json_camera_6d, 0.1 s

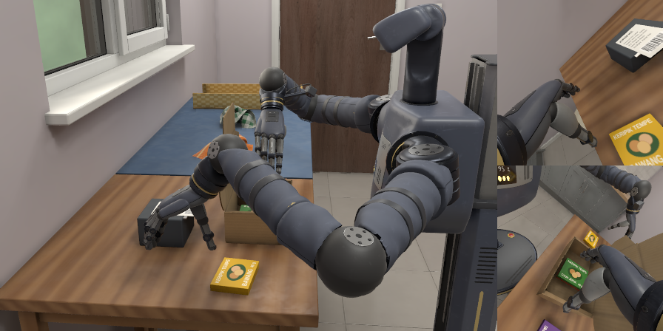R 75 -9 1301, 2 94 34, -10 34 -93, 96, tips 15 -13 123, 21 106 124, 4 106 125, -12 107 122, -28 104 102. L -131 151 989, 2 94 34, 97 6 -23, 96, tips 15 12 123, 21 -106 124, 4 -106 125, -13 -107 122, -28 -104 103. Base. Camera 1368, -1 -94 -34
{"right": {"position": [0.075, -0.009, 1.301], "rotation": [0.995, 0.010, -0.101, -0.098, 0.343, -0.934], "gripper": 0.096, "thumb": [0.015, -0.013, 0.123], "index": [0.021, 0.106, 0.124], "middle": [0.004, 0.106, 0.125], "ring": [-0.012, 0.107, 0.122], "little": [-0.028, 0.104, 0.102]}, "left": {"position": [-0.131, 0.151, 0.989], "rotation": [0.236, -0.337, 0.911, 0.972, 0.062, -0.228], "gripper": 0.096, "thumb": [0.015, 0.012, 0.123], "index": [0.021, -0.106, 0.124], "middle": [0.004, -0.106, 0.125], "ring": [-0.013, -0.107, 0.122], "little": [-0.028, -0.104, 0.103]}, "base": [0.000, 0.000, 0.000]}

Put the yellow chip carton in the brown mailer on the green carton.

{"right": {"position": [0.077, -0.010, 1.301], "rotation": [0.995, 0.013, -0.100, -0.098, 0.343, -0.934], "gripper": 0.096, "thumb": [0.015, -0.013, 0.123], "index": [0.021, 0.105, 0.124], "middle": [0.004, 0.107, 0.125], "ring": [-0.012, 0.107, 0.121], "little": [-0.028, 0.104, 0.103]}, "left": {"position": [-0.128, 0.150, 0.988], "rotation": [0.236, -0.337, 0.912, 0.972, 0.065, -0.227], "gripper": 0.096, "thumb": [0.015, 0.013, 0.123], "index": [0.021, -0.105, 0.125], "middle": [0.004, -0.106, 0.125], "ring": [-0.013, -0.107, 0.122], "little": [-0.028, -0.104, 0.102]}, "base": [-0.031, 0.000, 0.000]}
